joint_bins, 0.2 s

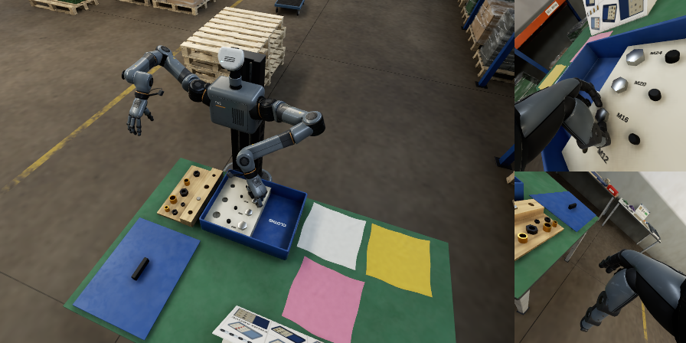R joints 80 129 -63 123 -71 63 -162, 429 -331 1059, 0 0 -100, 100 0 0, 96, tips 17 -13 122, 29 106 123, 6 107 125, -18 107 121. L joints 96 89 -103 131 64 -88 125, 521 321 894, 0 0 -100, -47 -88 0, 17, tips 17 -23 108, 26 -68 109, 6 -45 64, -14 -43 57. Torso joints 535. Base. Camera 1229 587 1985, -61 -23 -76, -38 92 3

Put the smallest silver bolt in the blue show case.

128 128 128 128 128 128 128 255 128 128 128 128 128 128 128 128 128 128 128 128 132 130 132 128 134 124 124 45 128 128 128 128 127 128 128 128 131 128 128 131 128 128 128 128
